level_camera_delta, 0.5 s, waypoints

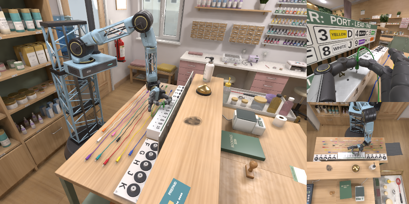R 91 567 901, 28 3 -96, -96 0 -28, 3, tips 0 -15 158, 30 95 176, 0 11 161, -30 95 176. Camera 682, 2 52 85, 100 -4 0

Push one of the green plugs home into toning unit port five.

R500508498501500500497t500516490i500501500m500475483r500501500
